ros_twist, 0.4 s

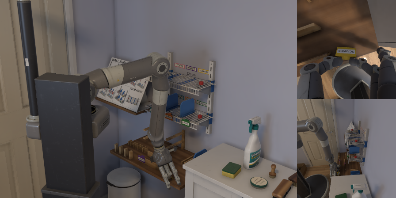R 408 -318 22, 14 -18 -97, -79 -61 0, 16, tips 0 -23 158, 30 98 176, 0 17 160, -30 95 175. Base. Camera -1366 -697 1131, 91 25 -34, 26 -97 0

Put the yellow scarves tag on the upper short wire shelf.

twist: {linear: {x: 0.007, y: -0.002, z: 0.123}, angular: {x: -0.06, y: 0.07, z: 0.23}}
gripper: {position: 0.001}
thumb: {thumb_x: 0.000, thumb_y: 0.000, thumb_z: 0.000}
index: {index_x: 0.000, index_y: 0.000, index_z: 0.000}
middle: {middle_x: 0.000, middle_y: 0.000, middle_z: 0.000}
ring: {ring_x: 0.000, ring_y: 0.000, ring_z: 0.000}
cmd_vel: {linear: {x: 0.000, y: 0.000}, angular: {z: 0.000}}
